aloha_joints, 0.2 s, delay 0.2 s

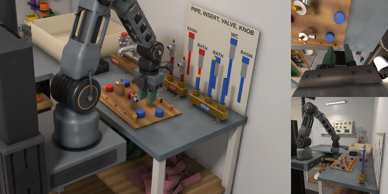R joints -9 13 132 1 35 -4, 384 53 870, 0 1 -100, 23 -97 -1, 28. Torso joints 450. Base. Camera -546 -1057 1667, 56 67 -48, 79 -62 5
[-0.160, 0.221, 2.304, 0.010, 0.613, -0.076, 0.30, 0.450, 0.000, 0.000, 0.000]

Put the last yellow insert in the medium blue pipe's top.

[-0.239, 0.278, 2.437, 0.007, 0.419, -0.028, 0.30, 0.450, 0.000, 0.000, 0.000]
